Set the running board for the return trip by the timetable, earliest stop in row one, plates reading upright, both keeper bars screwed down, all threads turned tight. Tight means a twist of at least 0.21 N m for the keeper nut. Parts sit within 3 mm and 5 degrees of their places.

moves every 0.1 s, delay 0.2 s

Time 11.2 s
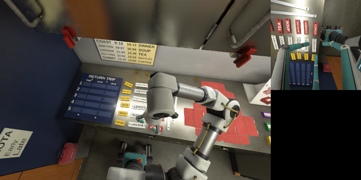C563 R517653279500600500444500417056t500466700i530517700m470518700e594621288

R495517510500496500500e510502494
R492531520500492500500e513502492
R490542529500488500500e513502492
R487552537500484500500e510502494
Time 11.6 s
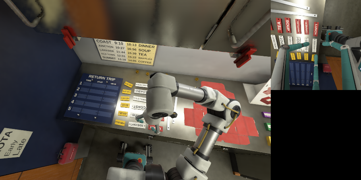C563 R516656281500600500447500415056t500466700i530517700m470518700e596621287

R486555545500482500500e503514504
R484552552500480501500e494523513
R482548556500478501500
R483546553501479501500
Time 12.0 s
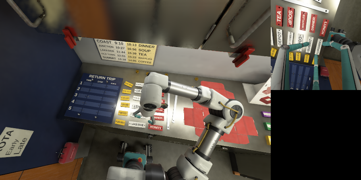C563 R512674295501600499463499407056t500466700i530517700m470518700e596624289

R485544545501481500500
R490539530501487500500
R494532516
R497520506
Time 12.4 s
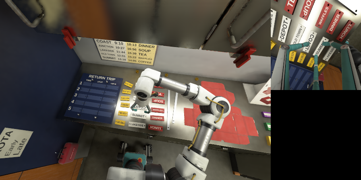C563 R506691312500600498488499401056t500465700i530517700m470518700e591633294

hold
hold
hold
hold
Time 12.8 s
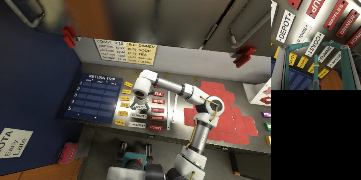C563 R506696314500600499490499401056t500465700i530517700m470518700e591636295

hold
hold
hold
R500499499
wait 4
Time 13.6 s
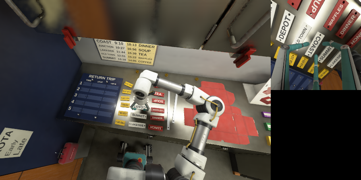C563 R506696314500600499490499401056t500465700i530517700m470518700e591636295

R498504500501499500500
R497508500
R497512499
R498513499
R499512499
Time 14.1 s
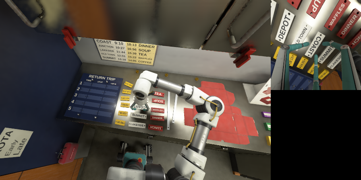C563 R506698315500600500490500400056t500465700i530517700m470518700e591637295

R499508499
R499504499
hold
hold
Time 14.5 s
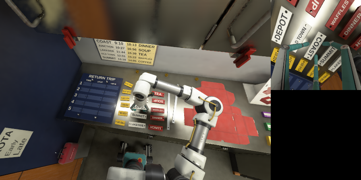C563 R506702314500600500490500400056t500466700i530517700m470518700e591639295

hold
Rt500504500i497498500m503498500
Rt500506500i495497500m505497500
Rt500506500i495497500m505497500
Rt500505500i495497500m505497500
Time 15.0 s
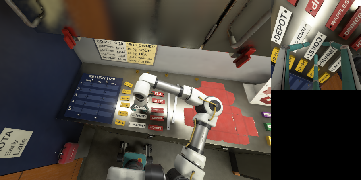C563 R506702314500600500490500400050t500469700i527515700m473516700e591639295

Rt500504499i495497499m504497499
Rt500508497i491494497m508494497
R499498499t500508497
R499488499t500510498i493493498m508493498
R499476499500498500500i495493498m506493498
